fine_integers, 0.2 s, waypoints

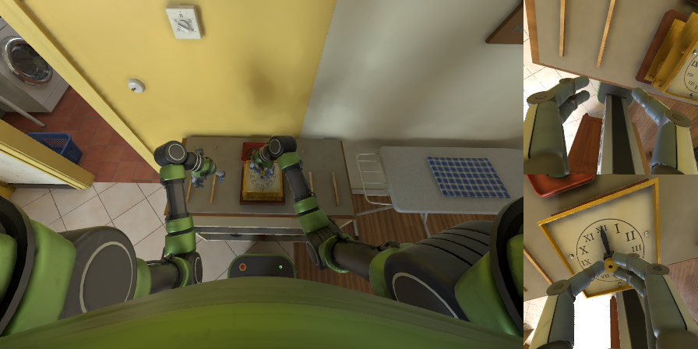R 504 -3 165, -1 -1 -100, -22 -98 2, 10, tips 0 -16 145, 12 11 146, -12 11 145. L 439 210 214, 0 0 -100, 18 -98 0, 60, tips 0 39 146, 12 -38 147, -12 -38 146. Base. Head 0 63. Camera 96 1 953, 45 0 -89, 0 -100 0
50405,-349,16545,31071,-3466,-163,1002,0,-1636,14452,1151,1078,14616,-1152,1074,14533,43914,21013,21408,-31292,-2772,-40,6025,0,3944,14553,1151,-3816,14660,-1151,-3765,14649,0,0,0,8,10988

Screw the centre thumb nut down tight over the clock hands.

50510,-260,16623,28898,-12252,-46,0,0,-1085,14257,1152,780,14469,-1152,780,14434,43962,20996,21399,-31291,-2771,-39,6024,0,3939,14559,1151,-3813,14697,-1151,-3846,14604,12,11,-1,16,10986
